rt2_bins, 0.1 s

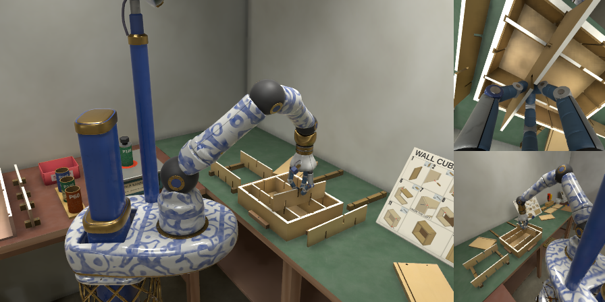R 461 241 114, -1 -2 -100, -52 85 -1, 1, tips 0 -11 145, 5 5 143, -5 5 143. Base. Camera 216 -1082 838, -2 92 -40, 100 1 -1

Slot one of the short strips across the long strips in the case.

0 128 128 127 128 128 128 227 128 128 128 128 128 128 128 128 128 128 128 128
